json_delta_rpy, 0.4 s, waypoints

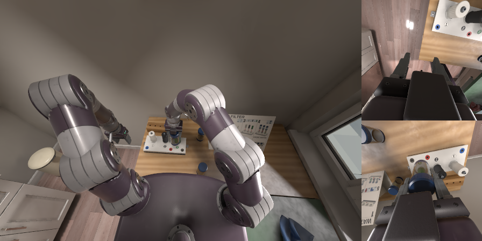R 403 71 264, 0 1 -100, 0 100 1, 58. L 330 359 282, 1 1 -100, 0 -100 -1, 60. Base. Camera 16 7 942, 59 4 -81, 7 -100 0

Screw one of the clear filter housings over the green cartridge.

{"right": {"position": {"x": 59.5, "y": -11.9, "z": 12.0}, "rotation": {"roll": -0.1, "pitch": -0.8, "yaw": -0.5}, "grip": 0.51}, "left": {"position": {"x": 0.1, "y": 0.0, "z": -0.1}}, "base": {"forward": -0.1, "left": 0.0, "turn_left": 0.0}}
